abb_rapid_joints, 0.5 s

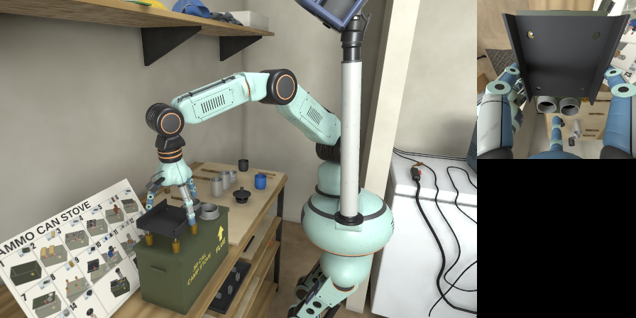R joints -55 43 60 -7 80 87, 356 493 256, -2 -10 -100, 87 -50 3, 136, tips 0 -67 151, 64 48 146, -71 41 147. Torso joints 303. Base. Camera -66 1107 659, 35 -87 -34, -93 -37 0
MoveAbsJ [-55.4,42.7,59.6,-7.2,79.7,86.9], vmax, fine, tool0;
g_MoveTo 135.9;
Set_thumb [0.0,-66.5,151.4];
Set_index [63.7,47.6,146.1];
Set_middle [-70.8,40.9,146.6];
Set_torso [302.9];
Set_base [0.0,0.0,0.0];

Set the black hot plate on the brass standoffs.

MoveAbsJ [-55.2,42.5,59.9,-6.3,79.5,86.8], vmax, fine, tool0;
g_MoveTo 121.4;
Set_thumb [0.0,-45.6,153.2];
Set_index [47.6,26.8,151.5];
Set_middle [-71.2,40.5,146.6];
Set_base [-0.2,0.0,0.0];
